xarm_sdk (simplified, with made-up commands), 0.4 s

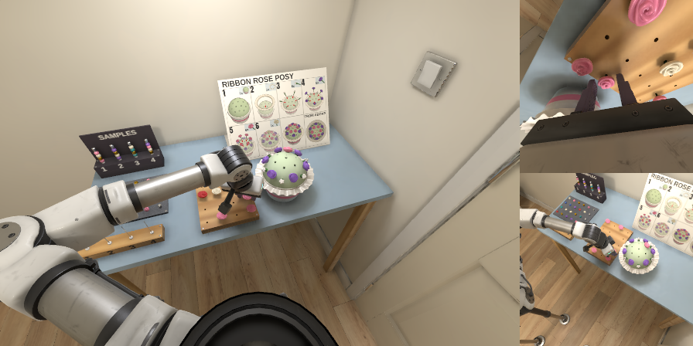R 676 35 827, 33 -8 -94, 24 97 0, 36. Base. Camera 250 -1 1377, 69 -1 -72, -1 -100 0
arm.set_servo_cartesian([676.2, 35.3, 826.8, -180.0, 19.8, 166.4])
arm.set_gripper_position(278)
base.move(0.0, 0.0, 0.0)

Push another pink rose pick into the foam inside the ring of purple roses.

arm.set_servo_cartesian([676.1, 35.5, 827.1, -180.0, 19.8, 166.4])
arm.set_gripper_position(264)
